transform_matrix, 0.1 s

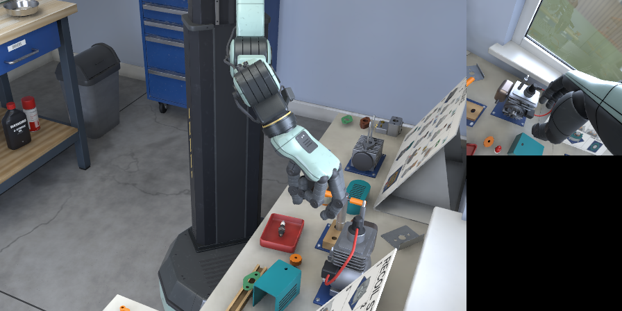R 707 -82 229, 1 1 -100, 81 59 1, 47, tips 20 24 149, 31 90 151, 8 90 150, -13 49 77. Camera 1486 -505 887, -80 27 -53, 31 95 0
matrix: -0.589 0.808 0.009 0.707 0.808 0.589 0.012 -0.082 0.004 0.014 -1.000 0.229; gripper: 0.047; thumb: 0.020 0.024 0.149; index: 0.031 0.090 0.151; middle: 0.008 0.090 0.150; ring: -0.013 0.049 0.077

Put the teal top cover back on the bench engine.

matrix: -0.560 0.828 0.007 0.713 0.828 0.560 0.003 -0.116 -0.001 0.007 -1.000 0.197; gripper: 0.066; thumb: 0.020 0.013 0.149; index: 0.031 0.101 0.151; middle: 0.008 0.101 0.150; ring: -0.013 0.048 0.079
